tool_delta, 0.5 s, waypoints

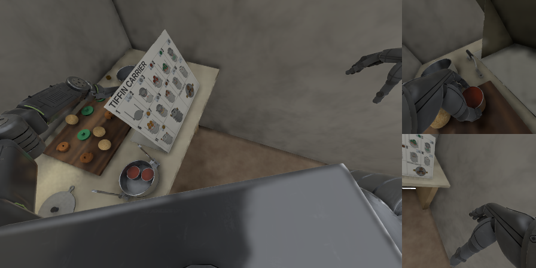R 412 275 282, 0 100 0, -17 0 98, 81, tips 13 -11 103, 18 89 104, 3 90 105, -11 90 102, -24 88 86. L -358 566 463, 35 93 -11, -30 0 -96, 29, tips 12 -10 104, 13 -66 105, 5 -37 55, -8 -33 51, -18 -33 45. Base. Camera 612, 0 89 46, 100 0 0

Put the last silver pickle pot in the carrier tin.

R500500500 L496530465498500504485t500491499i501508499m500499499r500500499l500499498 B500500500
